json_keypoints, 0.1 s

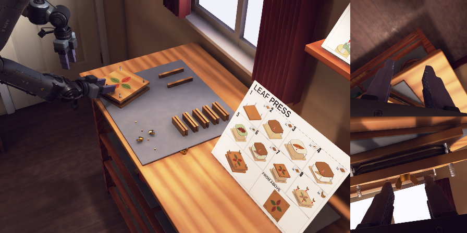R 225 -18 74, 82 40 -40, -41 91 6, 48. L 117 152 108, 0 0 -100, 65 76 0, 46. Base. Camera -77 -1310 1024, 32 69 -65, 91 -42 1
{"right": {"points": [126.4, -66.3, 122.0, 239.4, -49.1, 72.2, 211.3, 12.6, 76.0]}, "left": {"points": [117.1, 151.6, 228.4, 138.3, 176.4, 108.4, 95.4, 126.7, 108.5]}, "base": [0.0, 0.0, 0.000]}

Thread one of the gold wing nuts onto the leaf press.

{"right": {"points": [147.6, -56.8, 157.1, 239.0, -49.9, 72.6, 214.6, 13.2, 78.6]}, "left": {"points": [117.4, 151.5, 228.5, 138.8, 176.4, 108.5, 95.9, 126.7, 108.5]}, "base": [-0.1, 0.0, 0.000]}
